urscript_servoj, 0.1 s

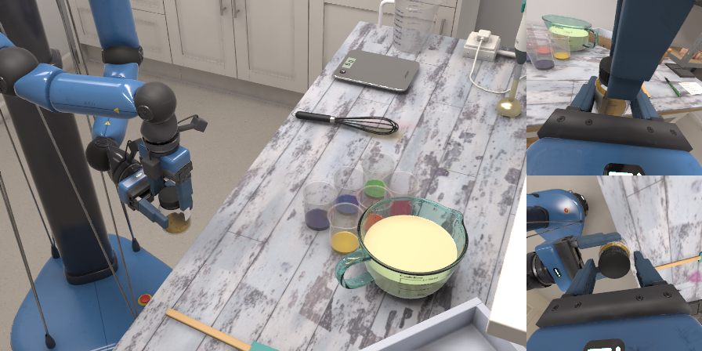R joints -47 50 47 0 -97 104, 503 239 157, 0 0 -100, 84 55 0, 68. L joints -20 -15 100 -79 -50 -93, 505 240 112, 85 49 -20, 51 -86 1, 59. Torso joints 818. Camera 1477 126 1020, -72 23 -65, 33 94 -4
servoj([-0.8221, 0.8730, 0.8233, -0.0008, -1.6978, 1.8115]) # right
rq_move(72) # right
servoj([-0.3476, -0.2699, 1.7503, -1.3814, -0.8740, -1.6161]) # left
rq_move(95) # left
set_torso([0.818])

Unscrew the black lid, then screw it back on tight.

servoj([-0.8226, 0.8727, 0.8245, -0.0015, -1.6980, 1.8285]) # right
rq_move(69) # right
servoj([-0.3517, -0.2670, 1.7479, -1.3813, -0.8832, -1.6156]) # left
rq_move(121) # left
